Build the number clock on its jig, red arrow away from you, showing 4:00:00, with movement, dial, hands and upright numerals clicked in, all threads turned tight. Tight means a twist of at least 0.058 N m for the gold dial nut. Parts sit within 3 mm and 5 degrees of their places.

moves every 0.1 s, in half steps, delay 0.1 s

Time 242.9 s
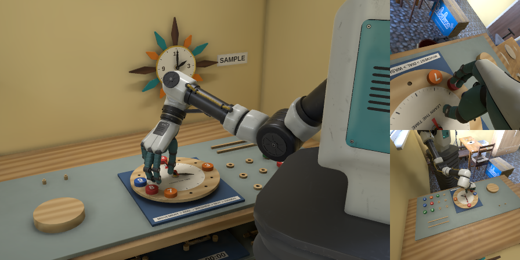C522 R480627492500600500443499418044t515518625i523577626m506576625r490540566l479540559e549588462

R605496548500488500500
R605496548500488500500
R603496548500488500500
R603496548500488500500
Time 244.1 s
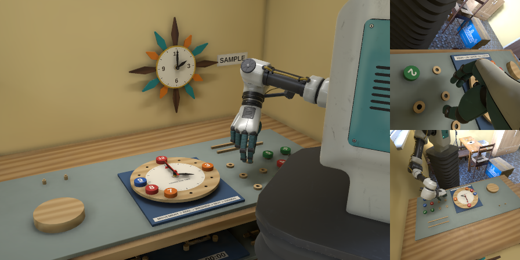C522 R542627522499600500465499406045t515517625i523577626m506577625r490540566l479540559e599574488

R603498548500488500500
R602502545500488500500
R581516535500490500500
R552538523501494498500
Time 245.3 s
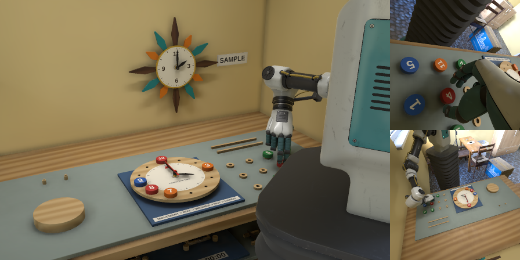C522 R567635534500600500476500403039t515520625i523574626m506574625r490540566l479540559e604568490

R497524495t500507499i500497499m500497499r500500499l500500499
R499508498502502499500t500500499i500498500m500499500r500500501l500499500
Rt500506499i500493499m500494499r500500499
Rt500509498i500493499m500494499r500500497l500500498
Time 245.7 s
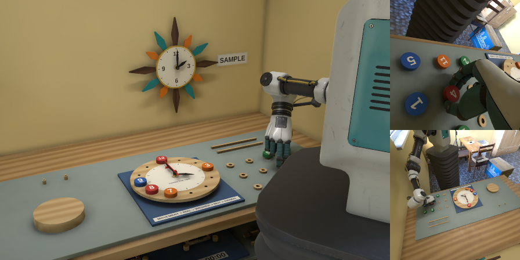C522 R566639534500600500475500403029t515525624i524569626m506570625r490540566l479539559e601570489

Rt501512498l501500497
Rt501513497i499495499m500495498r500500497
R499490496r500500497l501501498
R499480496l501501498
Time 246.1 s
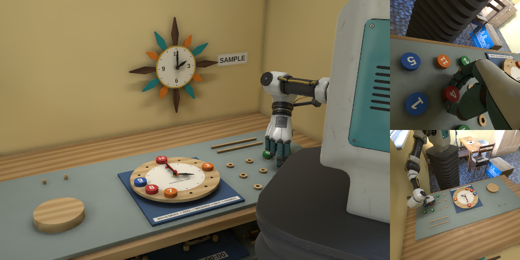C522 R566639534500600501475500403027t515526624i524568625m506568625r490540563l479539556e602570489

R497456497t501511497i499494498r500500497l500500498
R491434493500502500500r500500497l500500498
R465434478500512500500
R435452459500524500500i499494499r500501497l500501498
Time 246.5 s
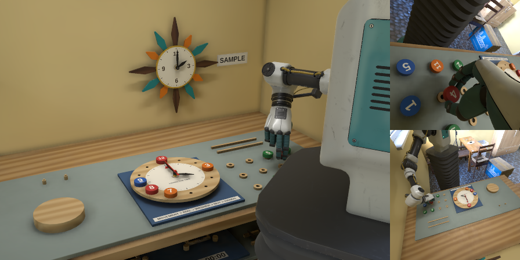C522 R565630534500600501474501404027t515526624i524568625m506568625r490540559l479540554e606566491

R411476446499532502500
R403488446499536502500
R399496445499536502500t502511498r499501499l500501499
R399498445500536500500
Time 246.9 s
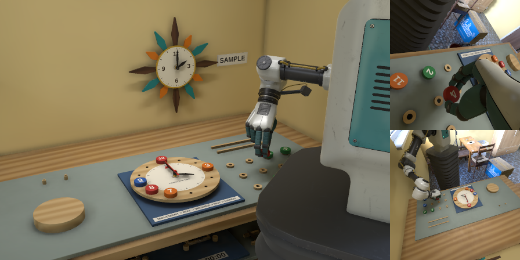C522 R548626524500600501454501411027t515526624i523568625m506568625r490541557l479541552e610564491

R400498443500536500500
R402496443500536500500r500502499
R402496443499536502500
R403496446499536502500
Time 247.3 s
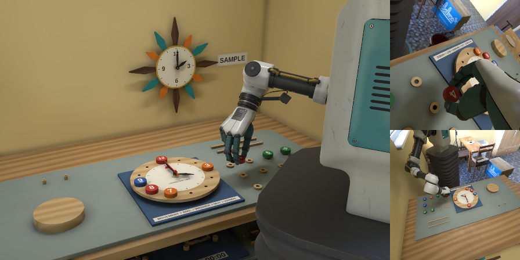C522 R528626513500600500434501425027t516526624i523568625m506568625r490542556l478541551e606573486

R412498450500534500500
R425498458500528500500
R454500472502516501500
hold
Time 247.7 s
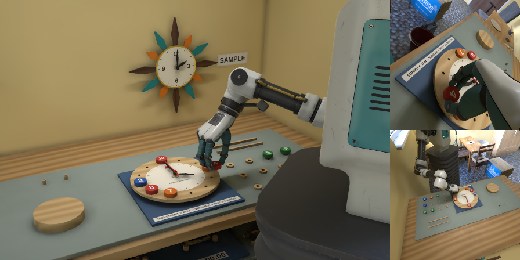C522 R512626504500600500419500441027t516526624i523568625m506568625r490543556l478541551e596585478

hold
R502496499499500502500
hold
hold
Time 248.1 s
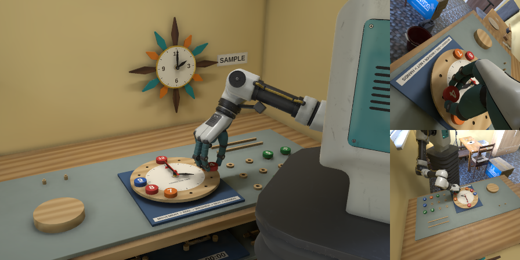C522 R511626504499600500419500442027t516526624i523568625m506568625r490543556l478541551e594587476

hold
R501510498
R500520500501498498500
R501526498
R499518498t500511497
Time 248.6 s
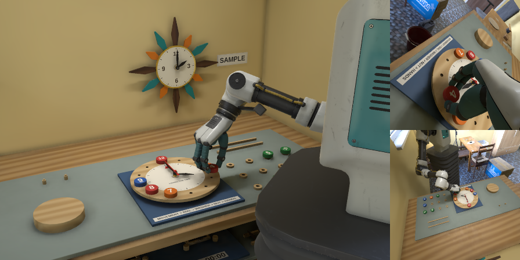C522 R511628504500600500419500442027t516526624i523568625m506568625r490543556l478541551e594587475

R499514498
R499506498
R499504498
R501506498
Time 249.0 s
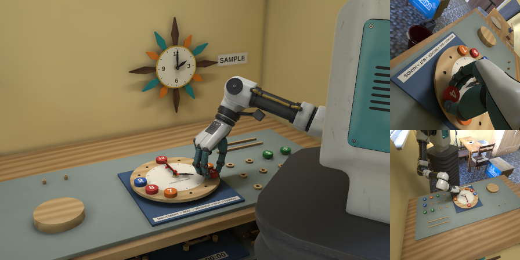C522 R511631504500600500419500441027t515526624i523568625m506568625r490543556l478541551e593589474

hold
hold
hold
Rt501508498i500495499m500496499
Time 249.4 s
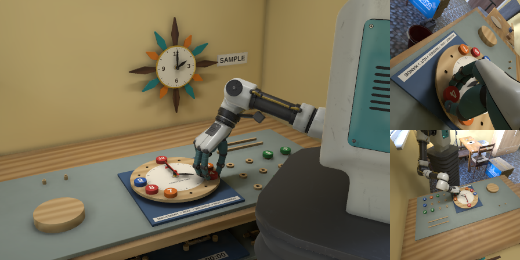C522 R511633504500600500419500441027t515526624i523568625m506568625r490543556l478541551e593589473

Rt500503500i500498500m500499500
Rt500499500i500501500m500501500
Rt500497500i500503500m500503500
Rt500496500i500505500m500504500
hold
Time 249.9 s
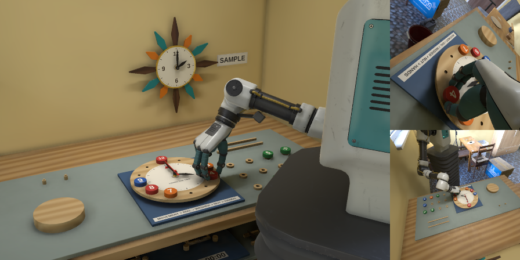C522 R511632504500600500419500441031t515524624i524570626m507570625r490543556l478541551e593589473

Rr500498502l500499502
Rm500501500r500497504l501497503
Rt500499500r500498507l500498505
R499492498l500499503
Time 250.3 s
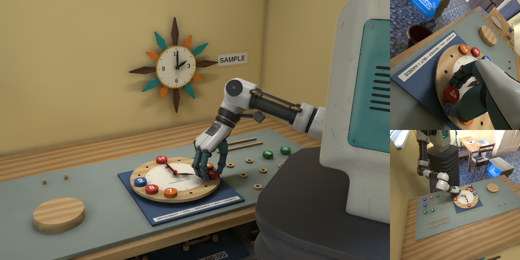C522 R511633504500600500419500441037t515521624i524573626m507573625r490541559l478539554e593589473

R499486498r500499504l500500502
R501478498r500500502l501500502
R501476498r500500502
R501482498r500500502
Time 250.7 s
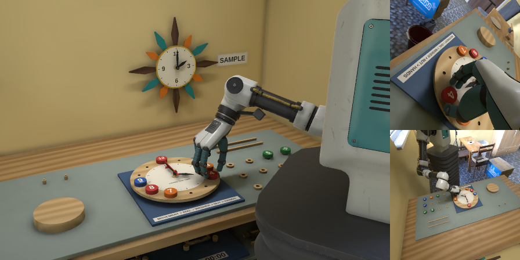C522 R511630504500600501419500441038t515521624i524573626m507573625r490540564l478539557e593588474

Rr500500502l500500502
hold
hold
R514496508
R526498518
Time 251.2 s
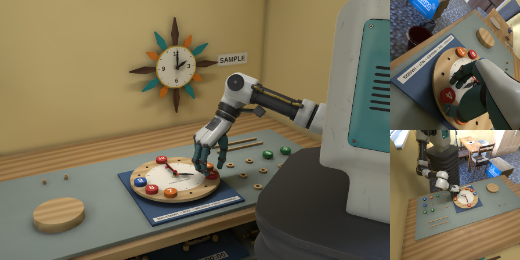C522 R511629504500600500419500441038t515521624i524573626m507573625r490540566l478539559e593588475

R529498521
R519500514
R511502505
R502506499
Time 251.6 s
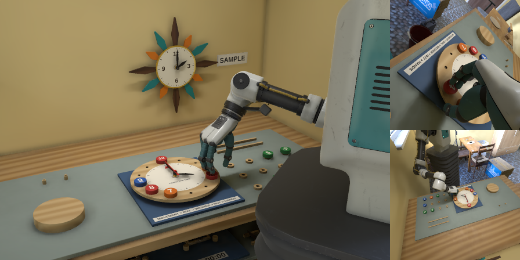C522 R516629507500600500419500441038t515521624i524573626m507573625r490540566l478539559e598584478

R499512496
R499518498
R501524498
R502528501m500502501
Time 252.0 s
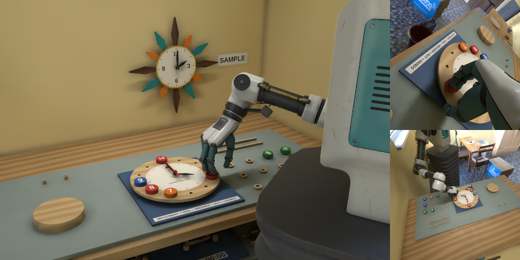C522 R516630507499600500419500441036t515521624i524571625m506572624r490540566l478539559e598584478

Ri500503501m500503501
R504522501i500505501
R504502501m500504502
R502482501i500506502m500504502
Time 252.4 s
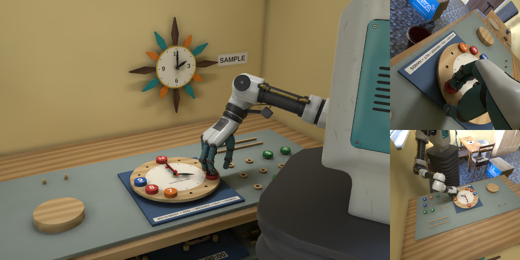C522 R516630507498600499419498441035t515520624i524570624m506571624r490540566l478539559e598584478

R501478498m500503502
Ri500500501m500501500
Ri500497499m500499499
Ri500497499m500498499
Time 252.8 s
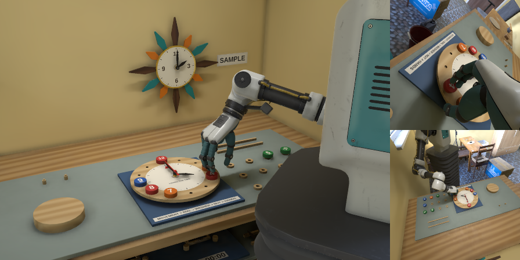C522 R516628508500600500419500441040t515520624i524576626m506575626r490540566l478539559e599583479

hold
R498488499t500496500i500503500m500503500
R498474499m500503500
R500470500i500503500
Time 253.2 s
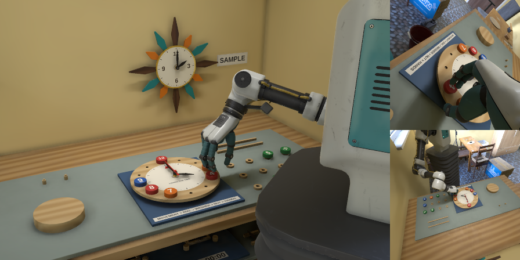C522 R516627507500600500419500441039t515520624i524574625m506574625r490540566l478539559e599583479

R501480498
hold
hold
hold
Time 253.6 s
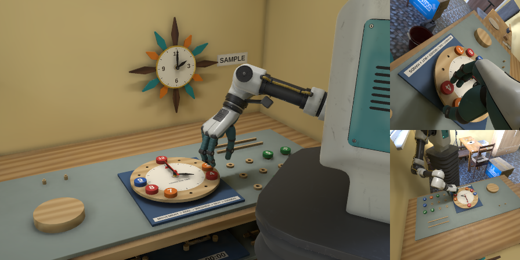C522 R516624507500600500419500441045t515517624i524577625m506577625r490540566l478539559e600581481

B497502495
B488507482
B478513468
B475515464
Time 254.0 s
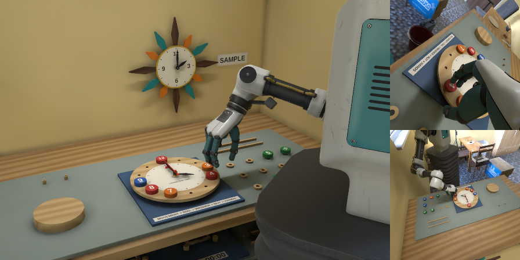C522 R521625507501600500417500444045t515517624i524577625m506577625r490540566l478539559e603581478

B482511475
hold
hold
hold
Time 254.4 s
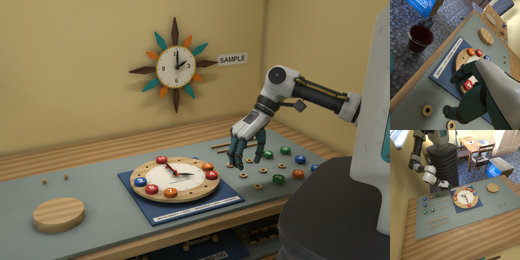C522 R535622500500600501414500449045t515517624i524577625m506577625r490540566l478539559e615581467

hold
hold
hold
hold
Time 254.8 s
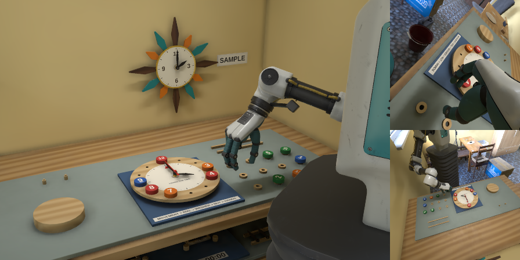C522 R532624503500600500414500449045t515517624i524577625m506577625r490540566l478539559e614581468

hold
hold
hold
hold
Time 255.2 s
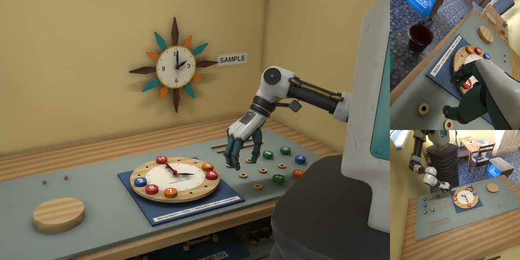C522 R533624502500600500414500449045t515517624i524577625m506577625r490540566l478539559e614581468

R526500505500492500500
R553502513500484500500
R581506521500478500500
R589508523500474500500
